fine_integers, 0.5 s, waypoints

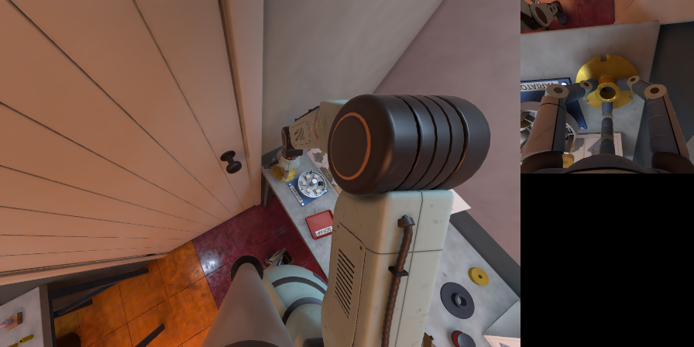R 259 428 20, 0 0 -100, 66 75 0, 31, tips 0 -23 146, 21 12 146, -20 12 146. Base. Camera 2 255 718, 21 29 -93, 81 -59 0
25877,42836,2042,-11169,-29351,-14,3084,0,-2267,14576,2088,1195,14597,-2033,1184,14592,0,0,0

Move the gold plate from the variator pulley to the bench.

25875,42815,1778,-11161,-29354,-44,3981,0,-2769,14614,2381,1355,14617,-2327,1350,14612,-12,-7,-1
